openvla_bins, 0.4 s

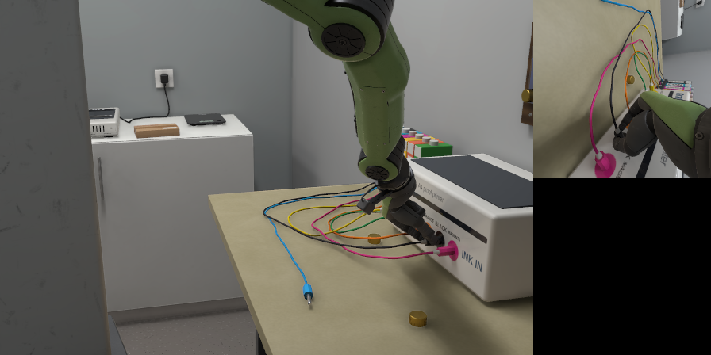R 292 111 1044, 72 68 13, -22 5 97, 8, tips 15 31 124, 16 64 126, 7 45 63, -10 43 56. Base. Camera 461, -1 -96 -28

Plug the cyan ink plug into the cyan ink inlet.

116 114 122 125 134 129 43 128 127 128 128 129 128 128 127 133 128 127 134 128 128 128
